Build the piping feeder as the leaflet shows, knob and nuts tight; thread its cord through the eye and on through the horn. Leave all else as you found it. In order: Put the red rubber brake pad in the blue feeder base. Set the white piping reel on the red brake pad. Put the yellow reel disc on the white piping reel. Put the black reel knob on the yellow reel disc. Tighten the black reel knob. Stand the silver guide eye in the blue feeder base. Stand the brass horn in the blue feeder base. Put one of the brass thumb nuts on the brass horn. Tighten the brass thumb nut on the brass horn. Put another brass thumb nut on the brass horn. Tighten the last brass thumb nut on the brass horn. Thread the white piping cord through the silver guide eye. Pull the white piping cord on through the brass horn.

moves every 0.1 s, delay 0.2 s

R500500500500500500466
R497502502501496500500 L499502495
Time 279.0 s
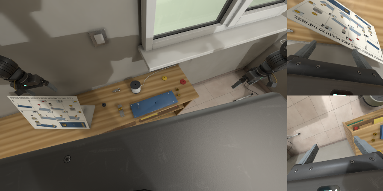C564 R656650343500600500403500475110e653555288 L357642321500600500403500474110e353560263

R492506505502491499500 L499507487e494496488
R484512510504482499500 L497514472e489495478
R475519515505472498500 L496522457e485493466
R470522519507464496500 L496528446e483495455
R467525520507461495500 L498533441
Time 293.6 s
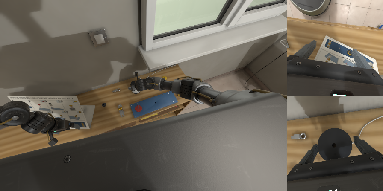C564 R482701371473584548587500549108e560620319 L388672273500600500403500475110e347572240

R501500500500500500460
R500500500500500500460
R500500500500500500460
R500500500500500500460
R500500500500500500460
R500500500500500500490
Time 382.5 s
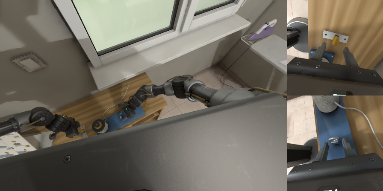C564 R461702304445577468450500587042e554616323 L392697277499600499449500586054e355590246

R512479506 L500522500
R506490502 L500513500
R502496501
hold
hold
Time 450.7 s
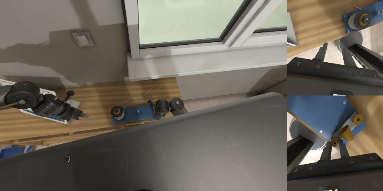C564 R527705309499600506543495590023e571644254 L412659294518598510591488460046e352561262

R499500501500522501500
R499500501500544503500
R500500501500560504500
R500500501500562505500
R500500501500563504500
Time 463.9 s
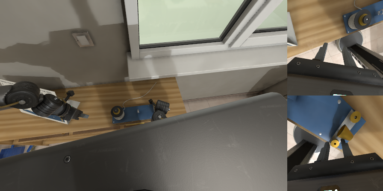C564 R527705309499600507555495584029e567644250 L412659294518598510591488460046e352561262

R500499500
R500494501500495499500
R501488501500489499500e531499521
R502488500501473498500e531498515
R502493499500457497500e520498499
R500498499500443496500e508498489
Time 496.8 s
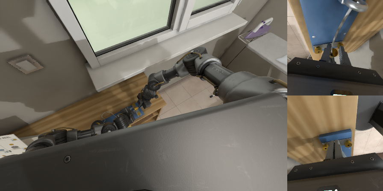C564 R495701324471595488552505414002e563594339 L479699316518578560452454574026e402631254

R528503517 L497475489
R528506517e517495501 L498484493
R527509516499500499500
R524511514
R520511512499500499500
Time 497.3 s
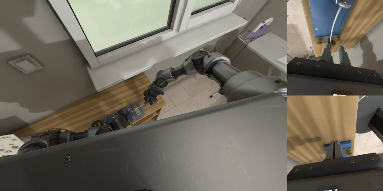C564 R506702331471595488552505414002e571592340 L477688311518578560452454574026e397629253

R514507508
R507503504
hold
hold
hold
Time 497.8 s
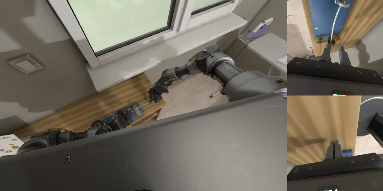C564 R514706336472595487552504414002e574593339 L477688311518578560452454574026e397629253

R499500500499500500538 L499494496500500500540
R500498500499500500540 L499488491500500500540
R501490500500500500540 L499480486501500500540e497496507
R503479501500500500540 L499476483501500500540e501496511
R505466503500500500540 L499473482500500500529e507499511
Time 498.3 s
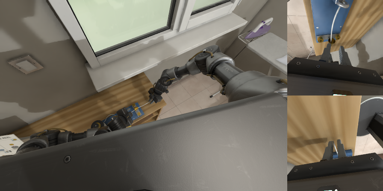C564 R514705336472595486552503414028e575592340 L477684308518578560452453574041e396629254

R507457504500500500528 L499474482e515506503
R508451503 L499479486e520512495
R508453503 L499486489e521513490
R507462502 L498494494e515509492
R504474501 L499498498e509504496
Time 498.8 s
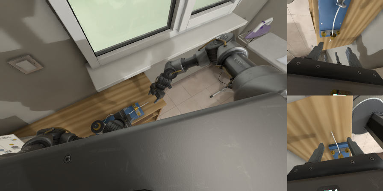C564 R517686337472595487552504414070e583578344 L477673300519578560452454575070e401631255

R501487500 Le504501499
R500495501
hold
hold
hold
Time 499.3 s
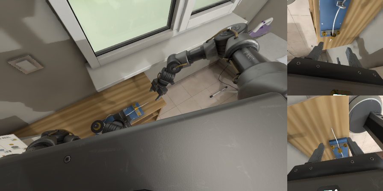C564 R518679337472595487552503415070e586573345 L477672300518578560452454574070e403632254

hold
hold
hold
hold
hold
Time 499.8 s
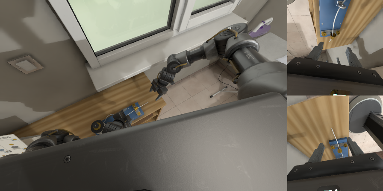C564 R518679338472595487552503415070e586573345 L477673300518578560452453574070e403632254

hold
hold
hold
hold
hold
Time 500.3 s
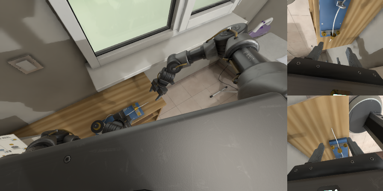C564 R518679338472595487552503415070e586573345 L477672300518578560452453574070e403632254

done
